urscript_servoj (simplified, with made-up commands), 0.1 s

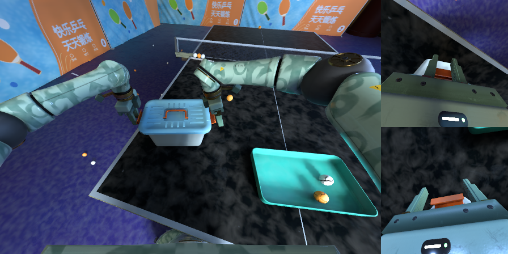R joints 106 11 -111 70 -124 109 112, 575 -126 898, 1 -34 -94, -100 -1 0, 86. L joints 86 40 -77 84 115 -113 -10, 568 247 884, 0 0 -100, 100 2 0, 32. Torso joints 270. Base. Head 0 50. Camera 172 0 1300, 64 0 -77, 0 -100 0
right: servoj([1.8540, 0.1873, -1.9327, 1.2252, -2.1631, 1.9110, 1.9571])
right: rq_move(55)
left: servoj([1.4928, 0.6957, -1.3417, 1.4591, 2.0131, -1.9641, -0.1751])
left: rq_move(181)
set_torso([0.270])
set_base([0.000, 0.000, 0.0000])
set_head([0.0009, 0.8724])

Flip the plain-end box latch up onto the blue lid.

right: servoj([1.8117, 0.3034, -1.8406, 1.3014, -2.1318, 1.8148, 1.9809])
right: rq_move(148)
set_base([0.000, 0.000, -0.0002])
